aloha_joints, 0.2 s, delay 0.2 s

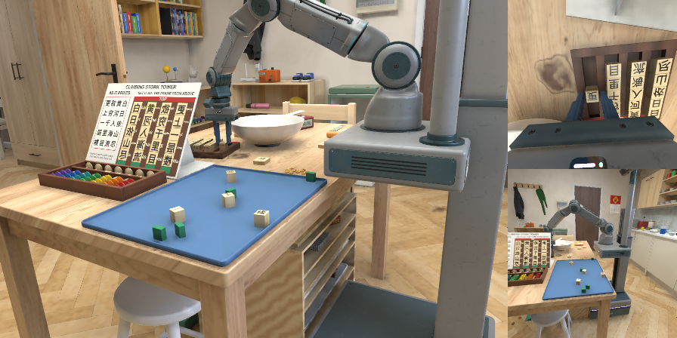R joints -14 56 -28 84 31 48 53, 653 -43 48, 1 -1 -100, 98 21 0, 31. Torso joints 495. Base. Camera -159 1058 334, 51 -81 -28, -85 -52 -5
[-0.243, 0.975, -0.496, 1.468, 0.548, 0.830, 0.920, 0.28, 0.495, 0.000, 0.000, 0.000]

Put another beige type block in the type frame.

[-0.319, 0.849, -0.496, 1.638, 0.518, 0.778, 0.886, 0.34, 0.495, 0.000, 0.000, 0.000]
